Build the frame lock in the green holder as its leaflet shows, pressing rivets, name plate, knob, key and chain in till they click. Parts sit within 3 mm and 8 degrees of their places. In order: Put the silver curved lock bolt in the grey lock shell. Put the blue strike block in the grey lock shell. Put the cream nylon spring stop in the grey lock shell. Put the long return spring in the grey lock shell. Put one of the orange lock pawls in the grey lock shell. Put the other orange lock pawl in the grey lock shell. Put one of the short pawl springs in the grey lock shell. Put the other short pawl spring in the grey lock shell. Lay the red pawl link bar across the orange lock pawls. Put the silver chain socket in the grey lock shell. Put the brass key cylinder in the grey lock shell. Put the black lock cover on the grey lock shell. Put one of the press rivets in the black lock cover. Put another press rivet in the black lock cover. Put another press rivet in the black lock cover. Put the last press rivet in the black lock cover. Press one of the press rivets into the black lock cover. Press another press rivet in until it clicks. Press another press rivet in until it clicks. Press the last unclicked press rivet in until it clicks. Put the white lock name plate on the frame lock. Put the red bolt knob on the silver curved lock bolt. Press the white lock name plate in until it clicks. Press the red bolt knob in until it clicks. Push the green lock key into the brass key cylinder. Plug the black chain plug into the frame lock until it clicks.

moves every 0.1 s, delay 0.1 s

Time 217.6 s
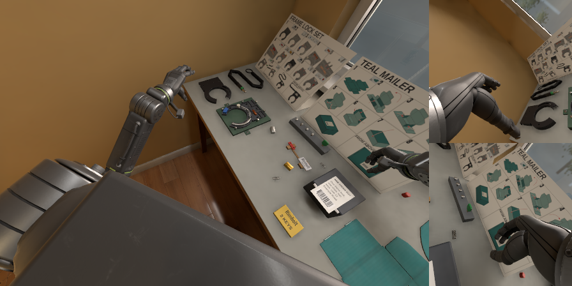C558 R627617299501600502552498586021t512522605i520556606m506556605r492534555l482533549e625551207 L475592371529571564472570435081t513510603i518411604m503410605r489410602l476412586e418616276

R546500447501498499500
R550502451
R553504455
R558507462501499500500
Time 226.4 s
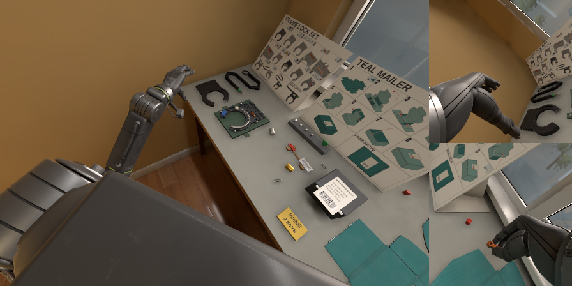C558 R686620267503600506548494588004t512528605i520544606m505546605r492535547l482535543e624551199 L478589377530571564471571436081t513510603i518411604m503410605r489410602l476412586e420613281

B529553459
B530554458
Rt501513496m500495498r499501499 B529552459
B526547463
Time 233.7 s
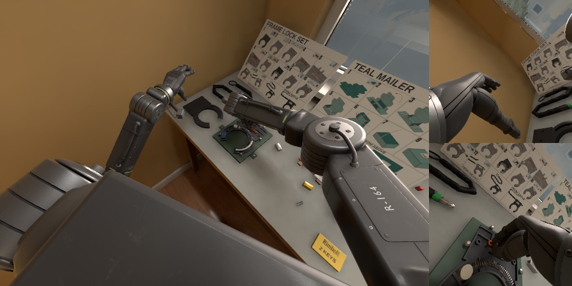C558 R542637364505600504585494553004t513528605i521545606m505546605r491536547l482535543e560569290 L479594371529571564472570435081t513510603i518411604m503410605r489410602l476412586e423618275

hold
hold
hold
hold
Rt501512497e500505499
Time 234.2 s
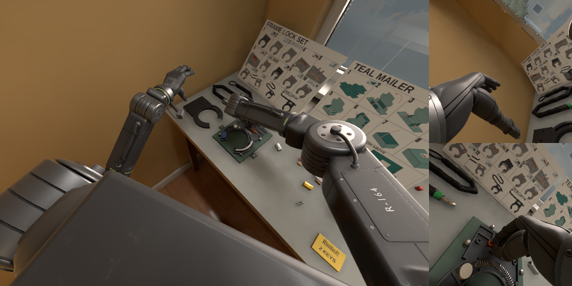C558 R542638364505600504584494554004t513528605i521545606m505546605r491536547l482535543e561570290 L479594371528571564472570435081t513510603i518411604m503410605r489410602l476412586e423618275

R500500499
R501501499
hold
R500501498
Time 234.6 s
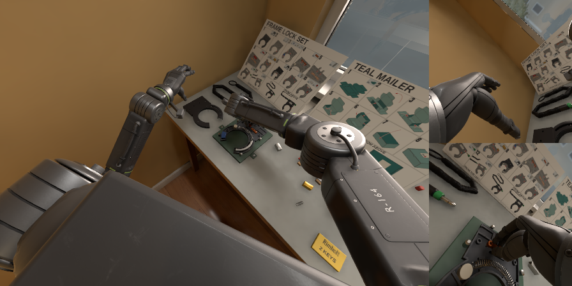C558 R542638364505600504584494554004t512528605i521544606m505546605r491536547l482535543e561571289 L478594371528571564472570435081t513510603i518411604m503410605r489410602l476412586e423618276

hold
hold
hold
R501501499
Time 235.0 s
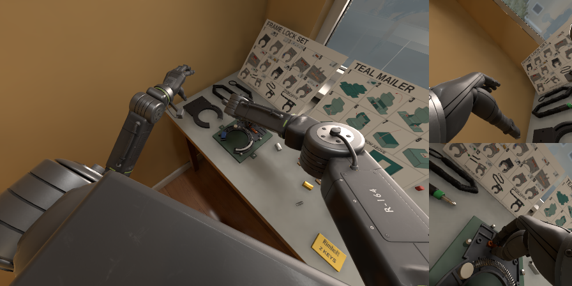C558 R542639364505600504584494554004t512528605i521544606m505546605r491536547l482535543e561572289 L479594371528571564472570435081t513510603i518411604m503410605r489410602l476412586e423618276

hold
hold
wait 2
R500500498
R500501498
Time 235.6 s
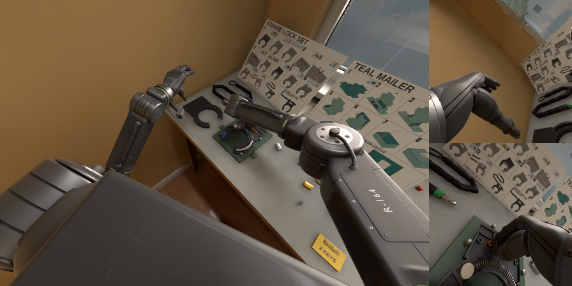C558 R542639364505600504584494554004t512528605i521544606m505546605r491536547l482535543e560572289 L479594371528571564472570435081t513510603i518411604m503410605r489410602l476412586e423618276

hold
R501501498e499507498
hold
hold
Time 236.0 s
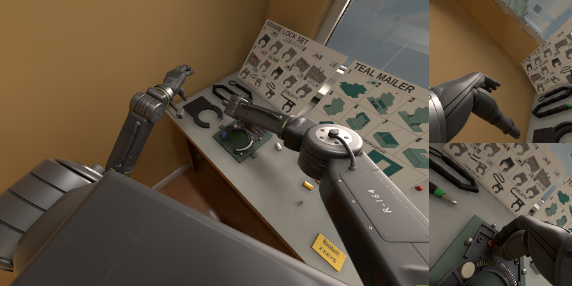C558 R542640364505600504584494554004t512528605i521544606m505546605r491536547l482535543e560573289 L478594371528571564472570435081t513510603i518411604m503410605r489410602l476412586e423618275

Rt502513496
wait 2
Rt501507498i499496499m500497499
Rt499500500i500499500m500499500
Rt500499500i500501500m500501500
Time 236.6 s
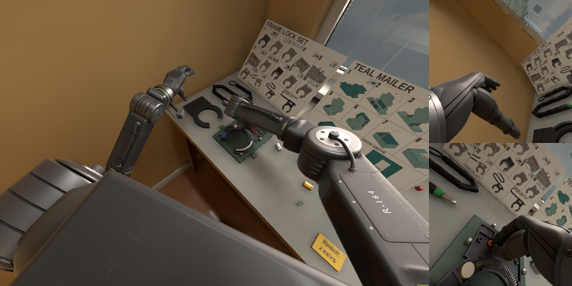C558 R542640364505600504584494553004t512528605i521545606m505546605r491536547l482535543e560574289 L479594371528571564472570435081t513510603i518411604m503410605r489410602l476412586e423618275

Rt500498500i500502500m500502500
Rt500498500i500503500m500503500
Rt500498500i500503500m500503500
Rt500496500i500510500m500505500r500499503l500499503
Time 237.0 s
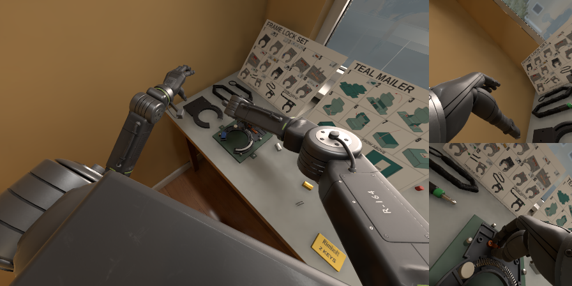C558 R542640364505600504584494554009t512526605i521546606m505548605r491536547l482535543e560574289 L479594371528571564472570435081t513510603i518411604m503410605r489410602l476412586e423618275

Rt501499500i500511499
Rt501500499i499510498r500498506l501498505
Ri499505499r500500503l500500503
R500498499i499499500r500500503
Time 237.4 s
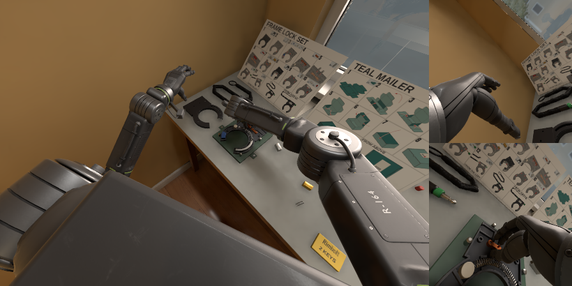C558 R542640364505600504584494554018t512524605i521556605m505553605r491535550l482534546e560574289 L479594371528571564472570435081t513510603i518411604m503410605r489410602l476412586e423618275

R500495499t500501500i500497501l500500501
R500489499r500500502l500500501e501489503
R501483499e503480505
R502478496i500499500l501500501e507471506
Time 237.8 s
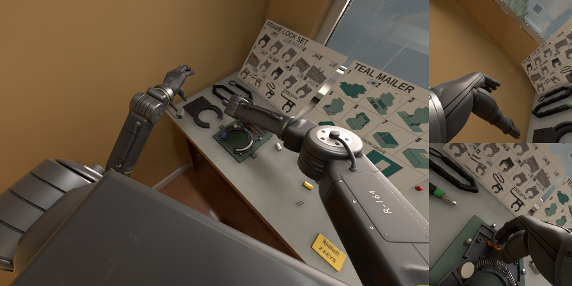C558 R542639364505600504584494553017t513525604i520555605m505553605r491535553l481534548e561573289 L479594371528571564472570435081t513510603i518411604m503410605r489410602l476412586e423618275

R505476491r500500501e513466505
R508478487500500500500e516469504
R510484485r500499501l500500501e518476501
R508490488e512483500
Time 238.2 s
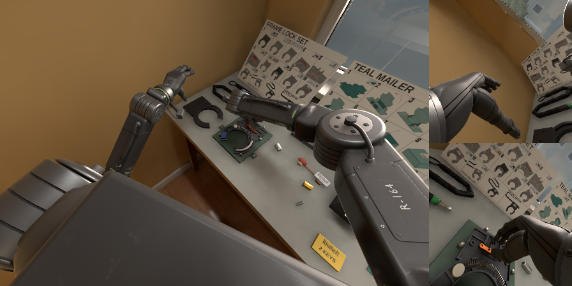C558 R543632362505600504584493554016t513525605i520554605m505553605r491535555l482534549e565563291 L479594371529571564472570435081t513510603i518411604m503410605r489410602l476412586e423618275

R505495492l500499501e506491500
Re501496500
hold
hold
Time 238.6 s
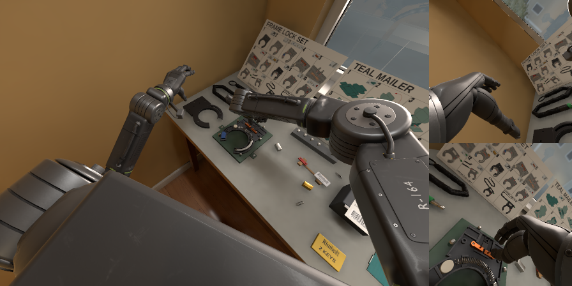C558 R545630359505600504584494554016t513525605i520554605m505553605r491534555l482533550e568558291 L478594371528571564472570435081t513510603i518411604m503410605r489410602l476412586e422618275

hold
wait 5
R498501500499499502500
R495503503497497506500e499508500
R491505506494496510500e498515499
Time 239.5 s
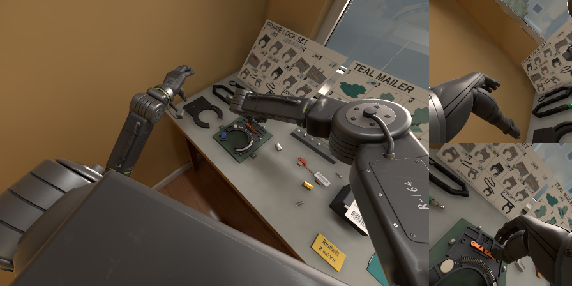C558 R545630359505600504584494554016t513525605i520554605m505553605r491534555l482533550e568558291 L478594371528571564472570435081t513510603i518411604m503410605r489410602l476412586e423618275

R488506508491495512500e496521497
R488507508491494513500e493522499
R488508508491494512500
R491510506493495510500
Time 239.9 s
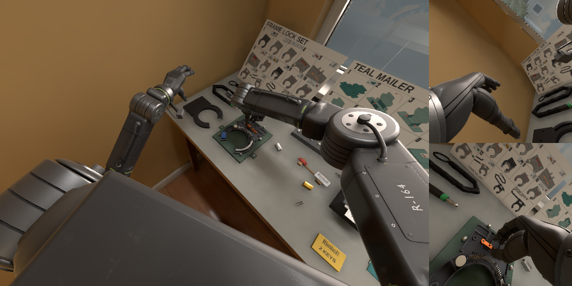C558 R540632362492600494581509558016t513525605i520554605m505553605r491534555l482533550e567564290 L478594371528571564472570435081t513510603i518411604m503410605r489410602l476412586e423618276

R493512504495496508500
R496511502
R498509500499499502500
R500506499
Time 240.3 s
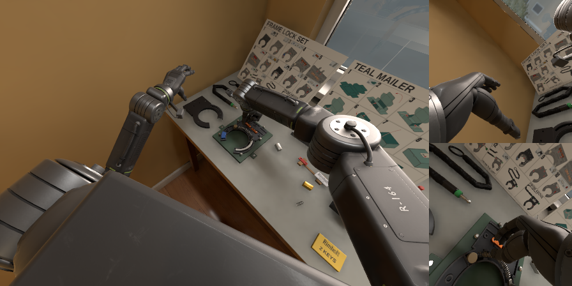C558 R537634363483598487577522560016t513525605i520554605m505553605r491534555l482533550e562567289 L479593371529571564471570435081t513510603i518411604m503410605r489410602l476412586e422617276

R500504499
R500504499
R500503499
R500503499
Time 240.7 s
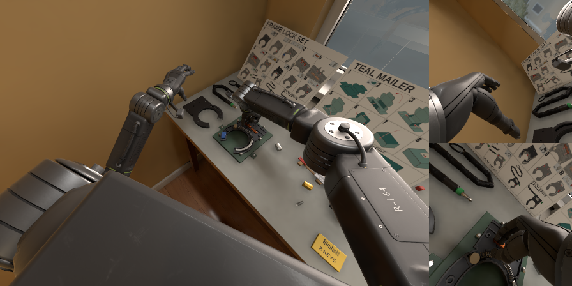C558 R537636363483597486577522560016t513525605i520554605m505553605r491534555l482533550e561568289 L479593371529571564471570435081t513510603i518411604m503410605r489410602l476412586e422617276

hold
Rm500501501
R500502499m500502501
Ri500501501
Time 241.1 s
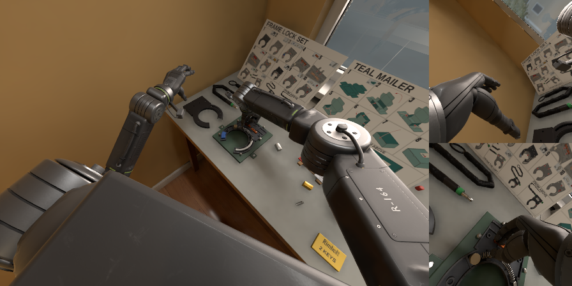C558 R537638364483598486576522561015t513525605i520553605m505552604r491534555l482533550e561569290 L478594371528571564472570435081t513510603i518411604m503410605r489410602l476412586e423618276

Rm500503502
Rm500504502
R500502498i501502501
hold
Rm500505502
R500501498i501503500
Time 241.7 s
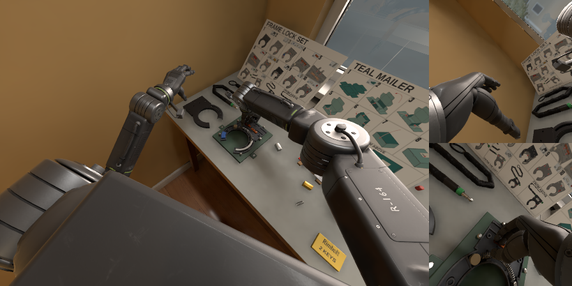C558 R533637362483598486576522561014t513525605i520552606m505552604r491534555l482533550e557568288 L475593369528571564472570435081t513510603i518411604m503410605r489410602l476412586e419617273

R500498498m501505503
R501493497500500500500m501505503
R504486494501500499500
R508481490503499497500i499499500
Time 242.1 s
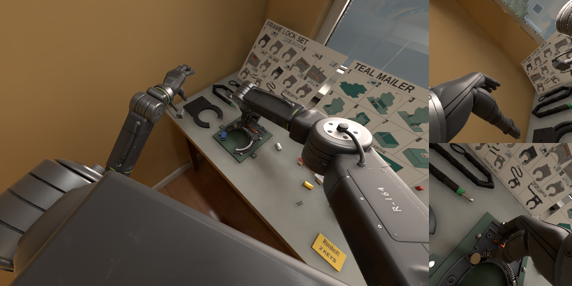C558 R537636364483598486577522560018t513525605i521555605m506556607r491534555l482533550e561568289 L479593372529571564471570435081t513510603i518411604m503410605r489410602l476412586e422617276

R512479484505498494500m500498499
R514482481506498493500m499497498
R514486481506498493500
R511489484505498494500
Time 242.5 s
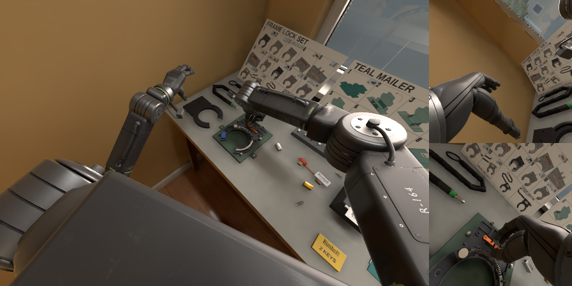C558 R541630359490599492577513563017t513525605i520554605m505555606r491534555l482533550e570563288 L479593371529571564471570435081t513510603i518411604m503410605r489410602l476412586e422617276

R508492488503499496500e512488498
R505495492502499497500e505489500
hold
hold
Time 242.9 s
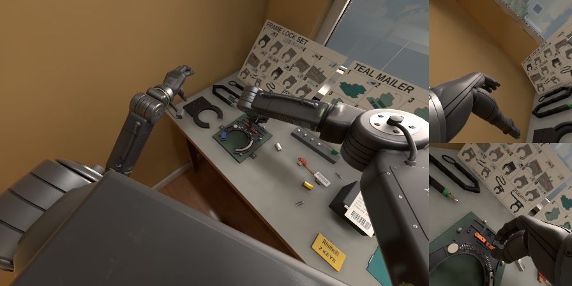C558 R543629356495600496576507565016t513525605i520554605m505554605r491534555l482533550e577561288 L478594371529571564472570435081t513510603i518411604m503410605r489410602l476412586e422618275

R501499498
hold
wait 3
R500504504
R499509510
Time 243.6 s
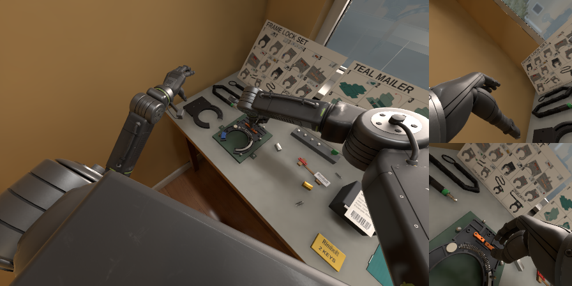C558 R544629356495600496576506565016t513525605i520554605m505554605r491534555l482533550e577560288 L478594371528571564472570435081t513510603i518411604m503410605r489410602l476412586e423618275

R498515516
R498517519501501499500e476523503
R498518516e478526500
R500517510
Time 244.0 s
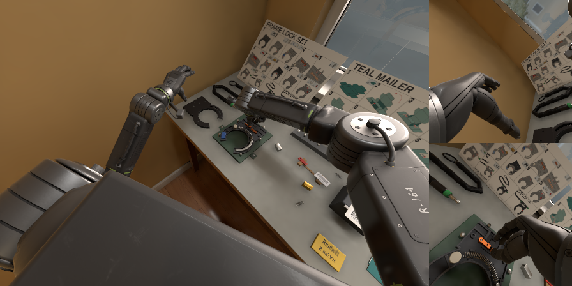C558 R543634362495600496576506565016t513525605i520554605m505554605r491534555l482533550e572564289 L478594371528571564472570435081t513510603i518411604m503410605r489410602l476412586e423618275

R501513505
R502509501
R502505501e497510497
R503502501e498508498
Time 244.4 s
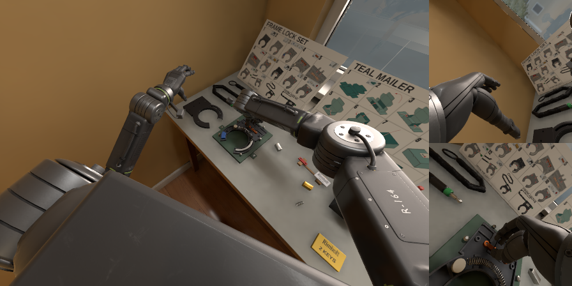C558 R543638364496600496576506564016t513525605i520554605m505554605r491534555l482533550e567570289 L478594371528571564472570435081t513510603i518411604m503410605r489410602l476412586e423618275

R503501501e498505499
R503501500
R502501500
hold
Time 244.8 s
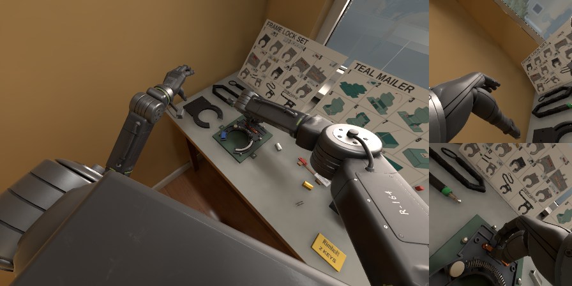C558 R544639364496600496576505565016t513525605i520554605m505554605r491534555l482533550e567572288 L478594371528571564472570435081t513510603i518411604m503410605r489410602l476412586e423618275

R501501499e498506498
Re499508497
hold
hold
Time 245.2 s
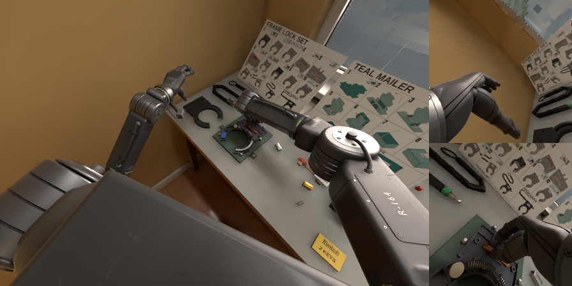C558 R544639365496600496576506565017t513525605i520554605m505554605r491534555l482533550e567573288 L479594371528571564472570435081t513510603i518411604m503410605r489410602l476412586e423618276

hold
hold
R500498498
R500495498
R500489496
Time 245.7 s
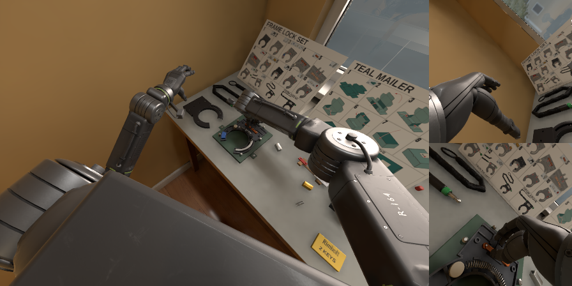C558 R544639364496600496576505565017t513524605i520554605m505554605r491534555l482533550e567574288 L479594371528571564472570435081t513510603i518411604m503410605r489410602l476412586e423618276

R502482494
R509479488e523486498
R516480482e532479496
R520483479e533477495
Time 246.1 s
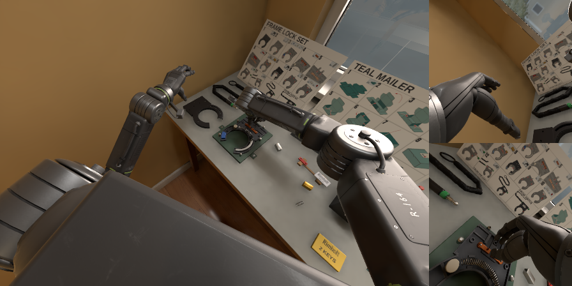C558 R545634362496600497576505565016t513525605i520554605m505554605r491534555l482533550e571571288 L478594371529571564472570435081t513510603i518411604m503410605r489410602l476412586e423618275

R519487480e528476495
R514490484e520480496
R510494488e512485498
hold
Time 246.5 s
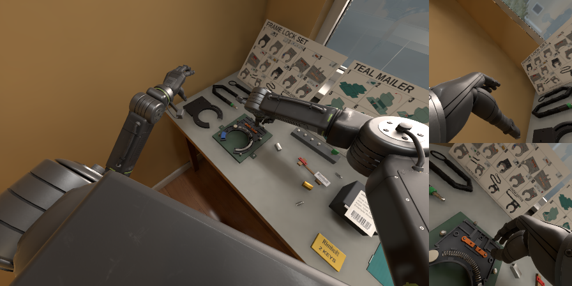C558 R551630357496600497576505565016t513525605i520554605m505554605r491534555l482533550e581564286 L478594371529571564472570435081t513510603i518411604m503410605r489410602l476412586e422618275

R503498496
hold
hold
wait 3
Rt500499500i500501500m500499500
